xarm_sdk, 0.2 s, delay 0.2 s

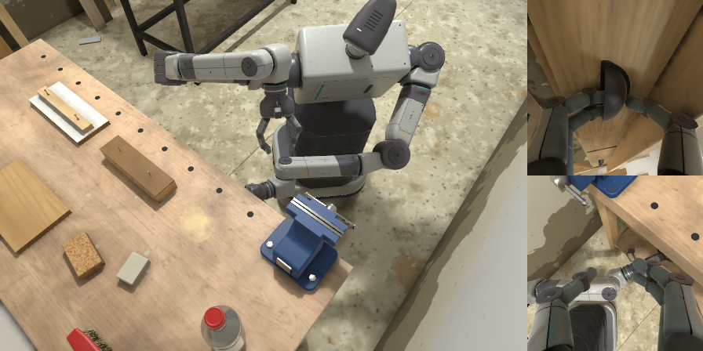R 494 -278 241, 52 3 -86, 2 -100 -2, 50, tips 0 -34 146, 12 32 146, -12 33 146. L 566 -465 50, 40 -89 24, -9 22 97, 13, tips 0 22 132, 12 -7 125, -12 -9 130. Camera 1088 -356 1014, -54 3 -84, 8 100 -2
right.set_servo_cartesian([493.7, -278.4, 241.0, -178.6, -31.1, 0.2])
right.set_gripper_position(337)
right.move_thumb(0.0, -34.4, 145.5)
right.move_index(11.5, 32.4, 146.4)
right.move_middle(-11.5, 33.0, 146.5)
left.set_servo_cartesian([565.8, -465.2, 49.6, 76.3, 0.2, 24.1])
left.set_gripper_position(87)
left.move_thumb(0.0, 21.7, 131.9)
left.move_index(11.5, -7.4, 124.8)
left.move_middle(-11.5, -9.2, 129.5)

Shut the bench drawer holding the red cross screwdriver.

right.set_servo_cartesian([494.1, -278.4, 240.6, -178.6, -31.1, 0.2])
right.set_gripper_position(339)
right.move_thumb(0.0, -33.8, 144.6)
right.move_index(11.5, 32.9, 146.3)
right.move_middle(-11.5, 33.3, 146.5)
left.set_servo_cartesian([566.8, -465.1, 49.3, 76.1, 0.0, 23.9])
left.set_gripper_position(176)
left.move_thumb(0.0, 28.2, 130.8)
left.move_index(11.5, -16.3, 127.1)
left.move_middle(-11.5, -19.3, 130.5)
